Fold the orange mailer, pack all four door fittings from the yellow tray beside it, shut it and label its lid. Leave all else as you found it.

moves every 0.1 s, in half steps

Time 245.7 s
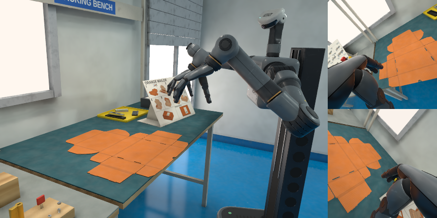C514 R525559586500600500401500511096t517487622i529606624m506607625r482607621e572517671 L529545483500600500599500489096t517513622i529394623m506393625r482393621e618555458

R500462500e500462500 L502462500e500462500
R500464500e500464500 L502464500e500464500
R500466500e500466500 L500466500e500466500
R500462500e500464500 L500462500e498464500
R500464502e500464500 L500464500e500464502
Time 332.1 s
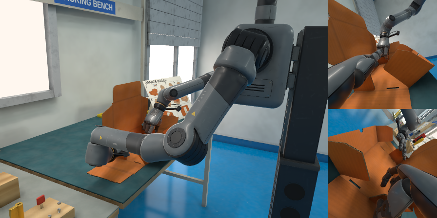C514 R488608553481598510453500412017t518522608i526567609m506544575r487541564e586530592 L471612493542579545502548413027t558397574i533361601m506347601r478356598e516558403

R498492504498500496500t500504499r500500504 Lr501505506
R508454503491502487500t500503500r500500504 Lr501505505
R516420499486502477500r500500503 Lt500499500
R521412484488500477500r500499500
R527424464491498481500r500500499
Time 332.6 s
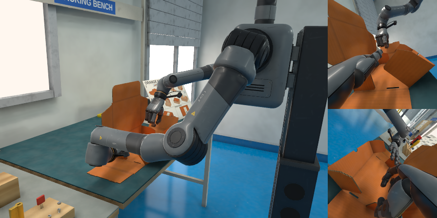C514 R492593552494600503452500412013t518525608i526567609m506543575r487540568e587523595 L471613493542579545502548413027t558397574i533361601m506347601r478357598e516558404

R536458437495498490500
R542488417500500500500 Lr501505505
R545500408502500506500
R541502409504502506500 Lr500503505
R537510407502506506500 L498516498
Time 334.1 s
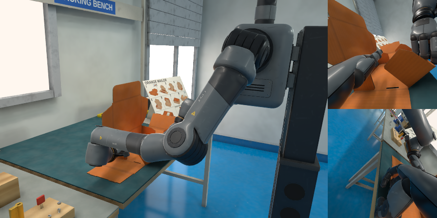C514 R509609499490599510428500431013t518526608i526567609m506543575r487540567e594555573 L471613493542579545503548412027t558396574i533360601m506347601r478357598e516558403

R457474521 Lr500503504
R452468526
R448478528
R444488530i500501501
R446496528
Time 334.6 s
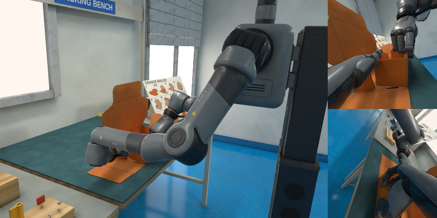C514 R497602504489599510428499430013t518526608i526566609m506543574r487540567e586550577 L471612493542579545503548412027t558396574i533360601m506347601r478355596e516558404

R465502519i500502501
Rm500501501
hold
hold
Ri500501500 L494520498494498498500
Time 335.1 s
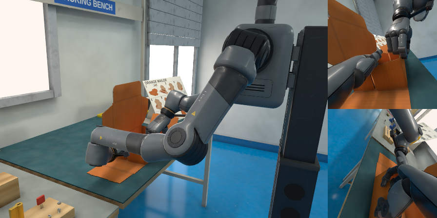C514 R495602505490599510428499430014t518526608i526567609m506544575r487540567e583550577 L471613493542579545503548412027t558396574i533360601m506347601r478355596e516558404

L490524501497498508500
Rm500500501 L488526501497498512500r501505506
L488524503497500512500
L488524501497500512500
R496498504 L490524501497498510500r501505505
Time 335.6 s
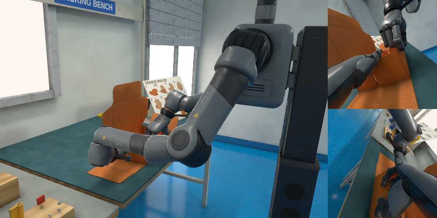C514 R495602505490599510428499430014t518526608i526567609m506544575r487540567e583550577 L468615493526584548493551414027t558396574i533360601m506347601r478355597e518559403

R508466503500500498500 L492520501496498504500
R521432509498498498500e504468534 Lr501505505
R525432540494490496500e516440555 Lt500500501
R521448573492482495500i500499500m500500499e531420566 Lr501504505
R519456589489478493500e537406563 Lt500501501
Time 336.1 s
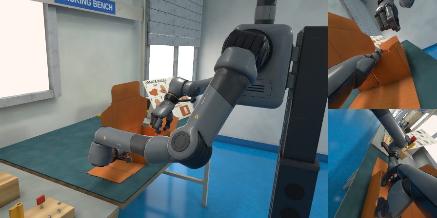C514 R500588513490599506434498425014t518526608i526568609m506544575r487540567e587538588 L468615494524584548492551414027t559397574i533360601m506347601r478357598e518559402

R517458593487476493500 Lt498500501r501504504
R515458593488478495500 Lr500503504
R515460593488480495500 L498518496r500503503
R513464595490482495500
R511468597490486497500
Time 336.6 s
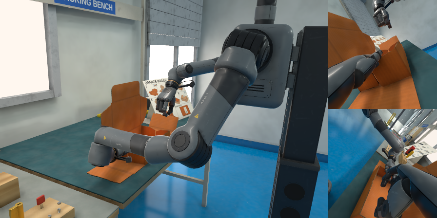C514 R506576541494600494451491413014t518525608i526567609m506544575r487540567e598514598 L468615494524584548492551414027t557397574i533360601m506347601r478357598e518559402

R509476600490492499500 Lt501500500
R509482600490496501500 Lr500502503
R509484602490498503500 Li500497496
R509486594490500503500 Lt501500500
R502494558
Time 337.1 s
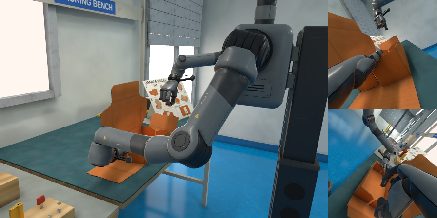C514 R509571566491598485453482413014t518525608i526567609m506544575r487540567e607507599 L468615494524585548492551414028t559397574i533360600m506347601r478355596e518559402

R497500520 Lt500500499
Lt498499500r501505506
Lt496498500
R496502500500500500500 Lt494498500
Lt497499500r501505506
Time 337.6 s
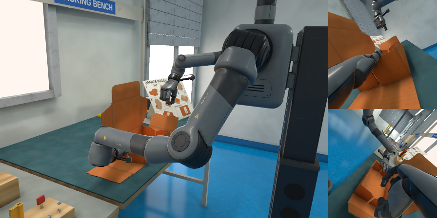C514 R509570567492598484453482413014t518525608i526567609m506544575r487540567e607507599 L468615494523585548492551414026t556396574i533360600m506347601r478355596e518559402

Lt501501500
R496502502t500499501i500502502m500500501
Rt499494508i501509510m500501512
Rt499480515i502524516m500511532 Lt500500501
Rt500472514i503530512m500539545 Lt500500501
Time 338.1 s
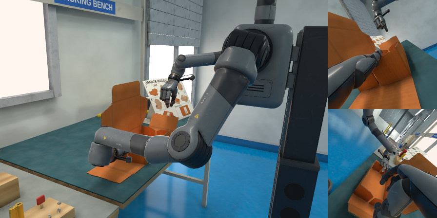C514 R509570567492598484453482413029t517517617i527580621m506545591r487540567e607507599 L468615494523584548492551414027t557397574i533360600m506347601r478355597e518559402

Rt501471505i502524503m500559534 Lr501505505
Rt501482499m500543515 Lt501500500
Rt500490498i501506498m500524501
Rm500510499 Lt501501500
Lr501504504
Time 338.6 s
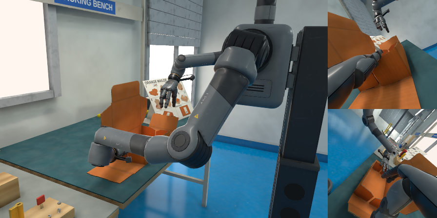C514 R509570567492598484453482413096t517487622i529606624m506605624r487540567e607507599 L468615494524584548492551414027t558397574i533360600m506347601r478357598e518559402

R498502502t500501500i500499500m500498500
R506512532496500502500t500506502i499492501m500491500 Lt499500500r501504505
R519522573488500507500t500511502i499488501m500487500 Lt501500500r501504505
R527530596482500507500t500516501i499487500m500488500 Lr501504505
R528532602482500507500i499490500m500495500 Lt501500500r501503504
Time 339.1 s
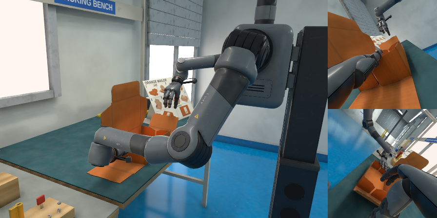C514 R514575583487596476454472415073t517501624i528591625m506592624r487540567e609509598 L468615494524585548492551414027t558397574i533360600m506347601r478357598e518559402

R523538595482500507500t500508499m500495500e494534494 Lr500502503
R520546583484500507500m500496500e480538495 Lt501500500
R512554551488498507500t500501500
R501562520492500505500 Lr501504504
R492564497494500500500 Lt500501501r501504504
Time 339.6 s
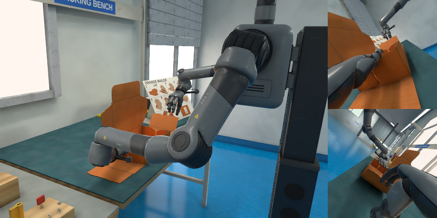C514 R518589597480591464457459420065t517506623i527588625m506587624r487540567e605520596 L468615494523585548492551414027t559397574i533360600m506347601r478356597e518559402

R487560485496500500500 Lr501504505
R480538471498500502500 Lt499500501r501504505
R477512456
R474492450498500500500e504494502
R472482450496500500500
